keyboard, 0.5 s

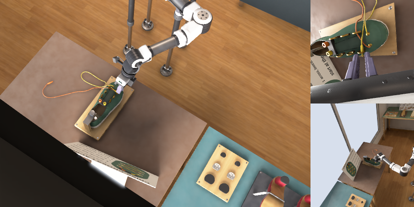R -47 1585 657, -29 92 -28, 49 39 78, 14. Base. Camera 1699, 7 93 35, 100 -8 0

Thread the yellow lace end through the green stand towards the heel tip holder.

> d4 s2 k3 q1
